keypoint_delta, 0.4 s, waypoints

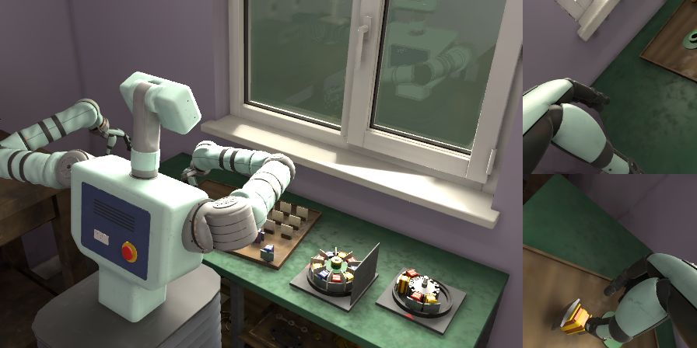R -221 914 1508, 0 100 0, -54 0 84, 20, tips 13 17 104, 13 62 106, 5 37 62. L -465 813 1582, 0 100 0, -58 0 -81, 81, tips 13 10 103, 18 -89 104, 3 -90 105. Base. Camera 1782, 1 49 87, 100 -1 0

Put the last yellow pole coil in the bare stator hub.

R500541500504500497498500504t500500500i500499499 L500500500500500500500500500 B500500500
